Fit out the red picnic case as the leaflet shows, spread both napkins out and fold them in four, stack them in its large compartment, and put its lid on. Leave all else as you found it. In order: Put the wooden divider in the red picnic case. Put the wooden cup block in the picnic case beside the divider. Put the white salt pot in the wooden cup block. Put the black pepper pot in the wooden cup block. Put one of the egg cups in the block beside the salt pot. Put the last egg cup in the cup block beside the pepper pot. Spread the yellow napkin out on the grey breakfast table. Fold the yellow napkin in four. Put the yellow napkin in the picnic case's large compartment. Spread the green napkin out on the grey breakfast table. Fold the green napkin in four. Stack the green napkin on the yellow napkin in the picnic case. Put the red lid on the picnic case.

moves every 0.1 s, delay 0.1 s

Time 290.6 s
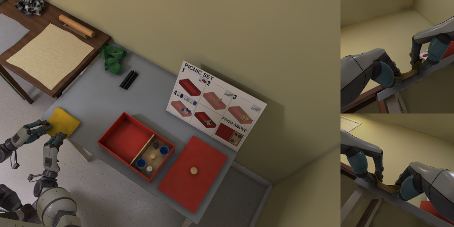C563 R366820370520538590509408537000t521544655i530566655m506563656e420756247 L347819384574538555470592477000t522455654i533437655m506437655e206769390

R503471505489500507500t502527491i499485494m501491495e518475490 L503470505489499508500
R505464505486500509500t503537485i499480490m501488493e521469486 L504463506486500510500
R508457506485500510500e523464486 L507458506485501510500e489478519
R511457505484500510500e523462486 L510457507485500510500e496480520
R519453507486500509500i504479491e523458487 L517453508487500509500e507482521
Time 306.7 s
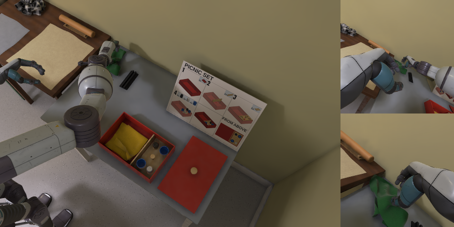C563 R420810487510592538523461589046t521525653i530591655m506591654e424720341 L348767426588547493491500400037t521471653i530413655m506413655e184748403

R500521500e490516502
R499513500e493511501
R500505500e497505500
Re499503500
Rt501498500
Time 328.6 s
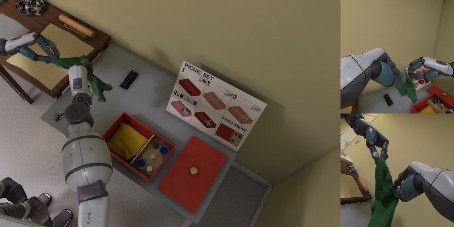C563 R416732405505569572485429569000t522551651i533569655m506566653e450697239 L385721415574563477439548436000t516448652i529440654m506436656e219694444

hold
Rt502517493i497485494m501497498
Rt500499499i497500498m500508500
Rt499483502i498515500m500518501
Rt500478502i498517500m500519501
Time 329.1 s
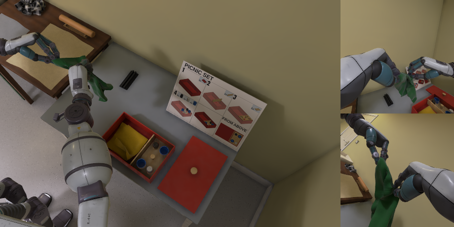C563 R416732405505569572485429569000t521551651i531569654m506570653e450697239 L385721415574563476439548436000t516448652i529440654m506436656e219694444

Rt500479502i499517501
Rt500490500i500507500
Rt500497500m500501500
hold
hold
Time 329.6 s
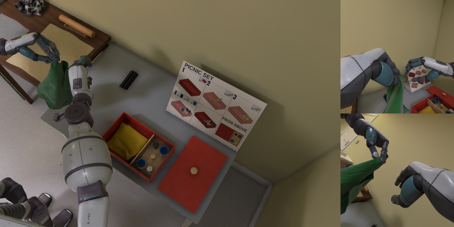C563 R416732405505569572485429569037t522529653i530587655m506587654e450697239 L385721415574563476439548436000t516448652i529440654m506436656e219694444

hold
R500499500 L500499500503500501500
L500499500506499503500
R500502498500501503500 L501497499510499506500
R500506495499503506500 L501498499513498508500
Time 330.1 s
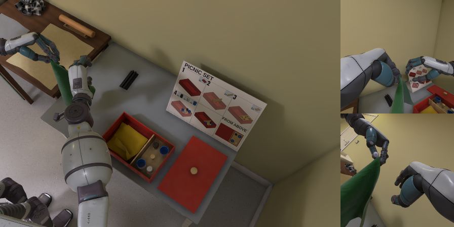C563 R416732405505569572485429569037t522529653i530587655m506587654e449697239 L385720415573566480439550439000t516448652i529440654m506436656e221690445

R500510491499505511500 L502497499516498509500
R499513487499506515500 L501498499517497510500e520468505
R499516486499507518500 L501497499517497510500
R498515486499507518500 L502496499517498510500
R498515486499507518500 L502497499516498510500
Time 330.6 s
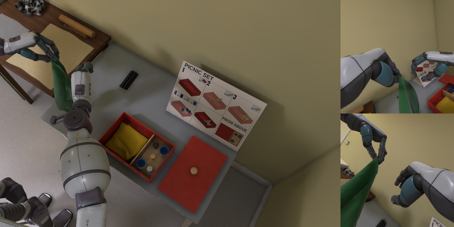C563 R415737400496571571508430571037t522529653i530587655m506587654e447700234 L385720416562579503433554450000t516448652i529439654m506436656e230676447

R499515485499507518500 L502498500516497510500e525471502
R500516485498507518500 L501498499516497510500
R499516486498507518500 L502498498517498510500
R498515486499508518500 L502498498517498510500e529474498
R498517486499508518500 L502499499516497510500
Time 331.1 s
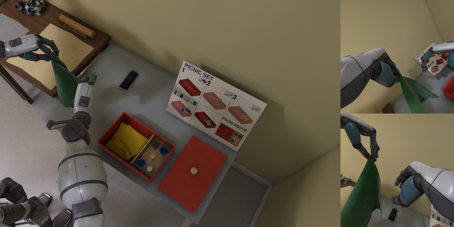C563 R414745393482569570538439570037t522529653i530587655m506587654e445702228 L386719416547584528425555463000t516448652i529439654m506436656e242664448

R499516485499507518500 L502498499516497510500
R500516485498507518500 L502499499516497509500e531477495
R499516485498507518500 L502500499514498508500
R498516486499507518500 L502499499511498506500
R498517486499507518500 L500500500506499504500
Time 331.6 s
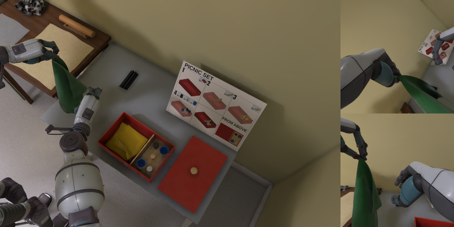C563 R413753385470563571563457564037t522529653i530587655m506587654e443701223 L386718417533580551419551473000t516447652i529439654m506436656e256654446

R498516486498507518500
R498516485498507517500 L499499501501500501500
R498516485498508517500
R498517485499508518500
R499516486499507518500
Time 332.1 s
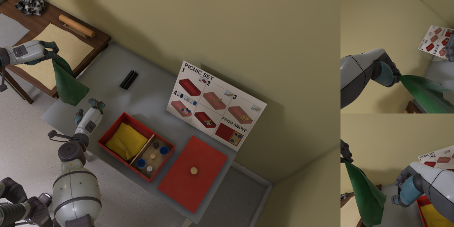C563 R412761378461554574581481556037t522529653i530587655m506587654e441700219 L386718417531578554417550474000t516447652i529439654m506436656e257653446

R499514487499506515500
R499511490499504512500
R499507494499503507500
hold
hold
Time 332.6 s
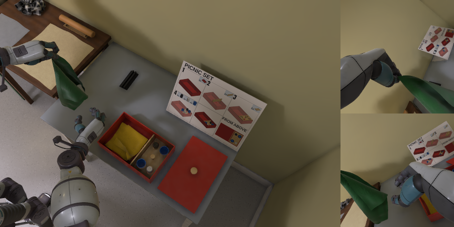C563 R411766373457547577587500549037t522529653i530587655m506587654e440699217 L386718417531578554417550474000t516447652i529439654m506436656e257653446

hold
hold
hold
hold
hold
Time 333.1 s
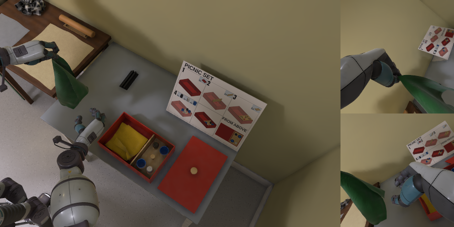C563 R411766373457547577587500549037t522529653i530587655m506587654e440699217 L386718417531578554417550474000t516447652i529439654m506436656e257653446

hold
hold
hold
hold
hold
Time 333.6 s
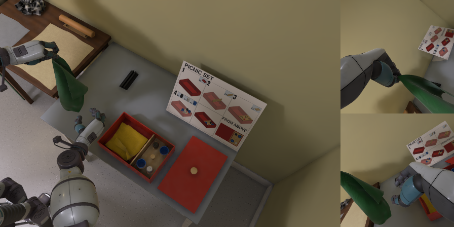C563 R411766373457547577587500549037t522529653i530587655m506587654e440699217 L386718417531578554417550474000t516447652i529439654m506436656e257653446

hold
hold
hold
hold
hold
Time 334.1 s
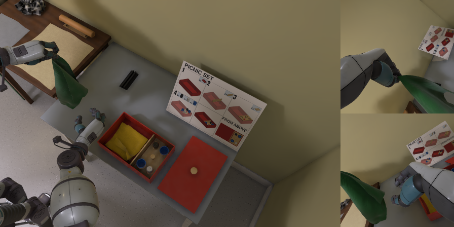C563 R411766373457547577587500549037t522529653i530587655m506587654e440699217 L386718417531578554417550474000t516447652i529439654m506436656e257653446

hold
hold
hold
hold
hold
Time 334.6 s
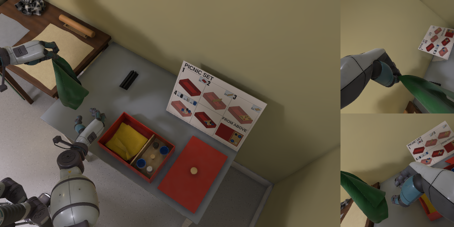C563 R411766373457547577587500549037t522529653i530587655m506587654e440699217 L386718417531578554417550474000t516447652i529439654m506436656e257653446

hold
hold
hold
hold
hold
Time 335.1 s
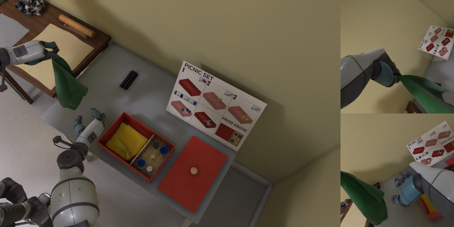C563 R411766373457547577587500549037t522529653i530587655m506587654e440699217 L386718417531578554417550474000t516447652i529439654m506436656e257653446

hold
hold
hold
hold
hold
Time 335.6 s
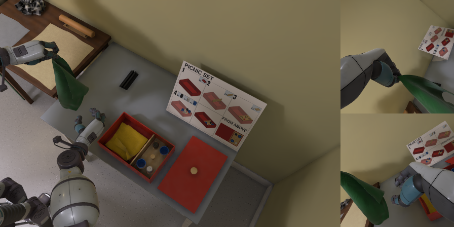C563 R411766373457547577587500549037t522529653i530587655m506587654e440699217 L386718417531578554417550474000t516447652i529439654m506436656e257653446

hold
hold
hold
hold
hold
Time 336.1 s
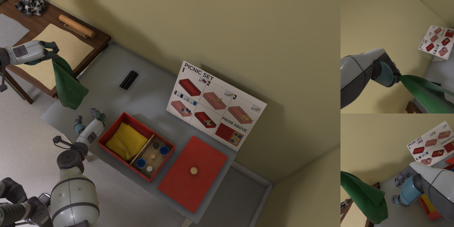C563 R411766373457547577587500549037t522529653i530587655m506587654e440699217 L386718417531578554417550474000t516447652i529439654m506436656e257653446

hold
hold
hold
Rt500502500i500499500m500499500 L501501500500496500500
R499500501t500503500e502498502 L502501499500491500500
R497501503501504501500t500507499i500496499m500498499 L503500499500485500500e533499496
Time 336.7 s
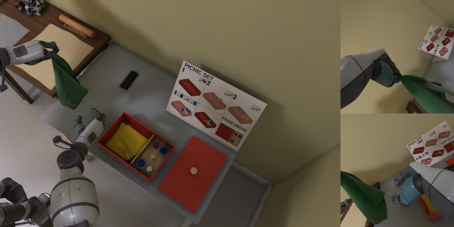C563 R411766373457547577587500549036t522530653i530586655m506586654e441699217 L386718417529578555418550472000t516447652i529439654m506436656e260654445

R494501505502509501500t500501500i500499500m500499500 L503499500500482500500
R488502508503514501500 L503499500501480501500
R484502511504518500500 L503500499501479501500e545501490
R482503512504520500500 L503499499501479500500
R482503513504520501500 L503499500501479500500e542503487
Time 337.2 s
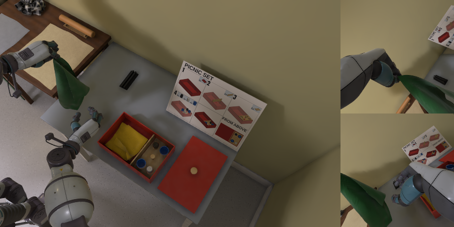C563 R407766377473543586595499530033t522532653i530585655m506585654e439717224 L386718417511579561431550448000t516447652i529439654m506436656e280654442

R482503514504520501500 L502500501501479501500e540496485
R482503514504520501500 L502499501501480501500e539487482
R482504514504520500500 L502500500501483500500e532486484
R483504513504520500500 L502499499500487500500e524490487
R485503512504517500500
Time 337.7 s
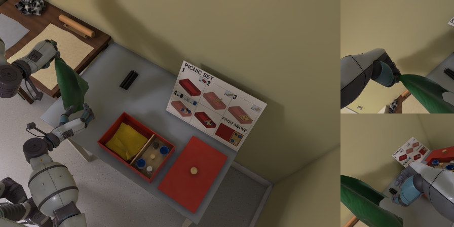C563 R400768384503537593600499497033t522532653i530585655m506585654e427749240 L387718417492579561450550429000t516447652i529438655m506436656e296651435

R488502509503513501500 L499499501500497501500
R493501506
hold
hold
hold
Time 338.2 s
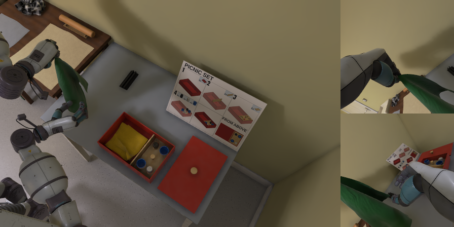C563 R396768387517534592598500482033t522532653i530585655m506585654e420760247 L386718417489579561453550427000t516447652i529438655m506436656e297650434

hold
hold
hold
hold
hold
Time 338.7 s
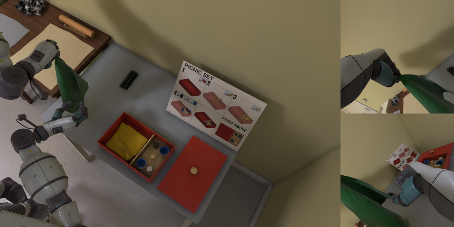C563 R396768387517534592598500482033t522532653i530585655m506585654e420760247 L386718417489579561453550427000t516447652i529438655m506436656e297650434

hold
hold
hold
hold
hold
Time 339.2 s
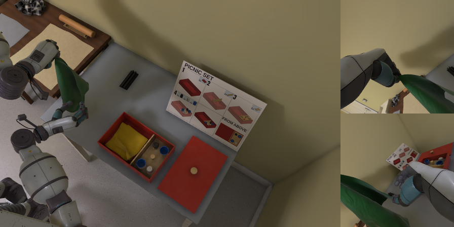C563 R397768387517534592598500482033t522532653i530585655m506585654e420760247 L386718417489579561453550427000t516447652i529438655m506436656e297650434

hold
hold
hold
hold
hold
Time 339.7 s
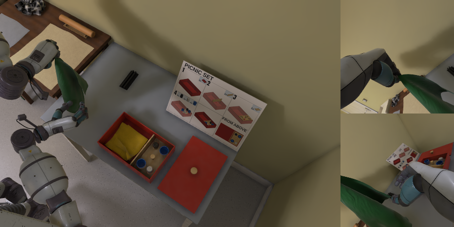C563 R397768387517534592598500482033t522532653i530585655m506585654e420760247 L386718417489579561453550427000t516447652i529438655m506436656e297650434

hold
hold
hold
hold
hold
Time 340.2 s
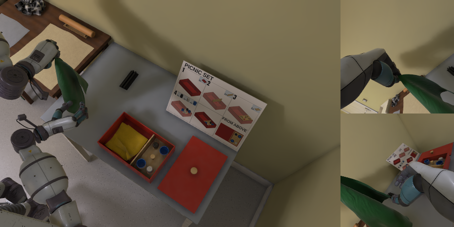C563 R397768387517534592598500482033t522532653i530585655m506585654e420760247 L386718417489579561453550427000t516447652i529438655m506436656e297650434

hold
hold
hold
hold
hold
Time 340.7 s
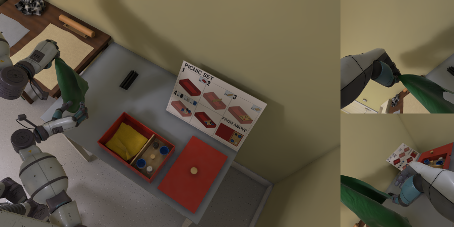C563 R397768387517534592598500482033t522532653i530585655m506585654e420760247 L386718417489579561453550427000t516447652i529438655m506436656e297650434

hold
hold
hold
R504502509
R507505520500499499500e495508510
R510508530500498499500e490514513
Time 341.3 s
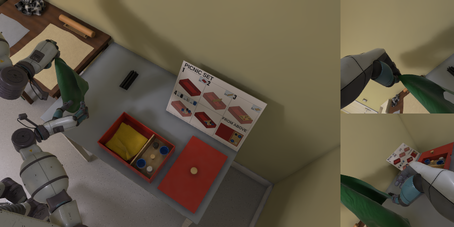C563 R398769390516534593598500482033t522532653i530585655m506585654e419761249 L386718417489579561453550427000t516447652i529438655m506436656e297650434

R511511534500497500500e491513517
R509511534e494511521
R507510531e496509523
R505509526e495508521
R504508522e496506518 L500500500
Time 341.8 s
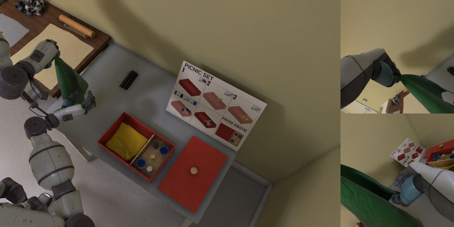C563 R402774406514534593599500485033t522532653i530585655m506585654e416767259 L386718417489579561453550427000t516447652i529438655m506436656e297651434

R503504513
hold
hold
R500500499
hold
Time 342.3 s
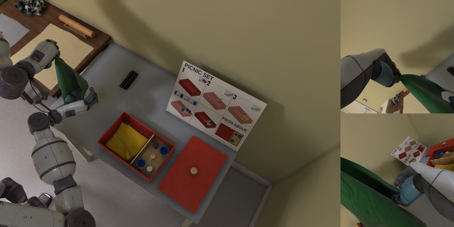C563 R402775409514534593599500485033t522532653i530585655m506585654e415767262 L386718417489579561453550427000t516447652i529438655m506436656e297650434

hold
hold
hold
hold
hold
